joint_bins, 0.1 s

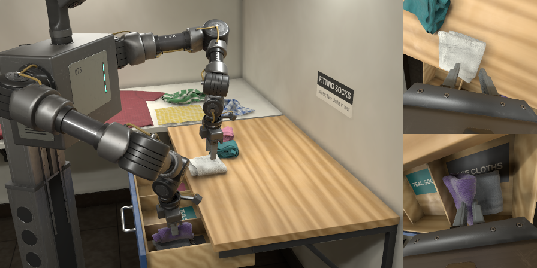R joints 74 7 -121 99 -44 -17 -35, 375 -3 760, -6 27 -96, 50 -82 -26, 12. L joints 98 37 -128 119 -70 -4 23, 402 332 892, -13 18 -98, 56 -80 -22, 44. Torso joints 784. Base. Camera 893 -1212 1608, -30 88 -37, 95 31 -3

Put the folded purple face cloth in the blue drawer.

127 127 126 124 127 126 127 14 128 128 128 128 128 128 128 103 128 128 128 128
